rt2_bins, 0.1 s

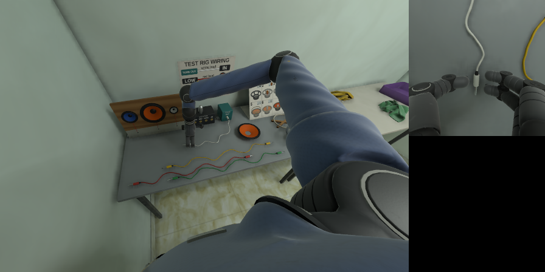R 717 -205 33, 0 4 -100, -93 37 2, 29, tips 0 -26 159, 15 24 160, -15 25 160. Base. Head -25 48. Camera 130 -39 763, 61 -28 -74, -42 -91 0

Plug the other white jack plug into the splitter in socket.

0 128 128 128 128 128 129 207 128 128 128 128 128 128 128 128 128 128 128 128 128 128
